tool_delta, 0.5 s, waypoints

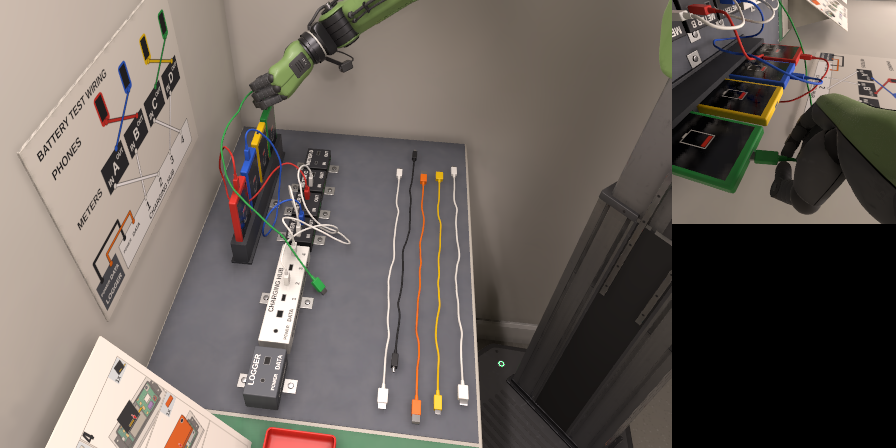R -164 639 956, -83 54 16, -19 0 -98, 0, tips 18 36 107, 19 56 109, 6 43 74, -10 40 66. Base. Camera 824, 0 73 69, 100 0 0

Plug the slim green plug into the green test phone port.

R500500500t501506496i502490495m500500497r500500497 B500500500
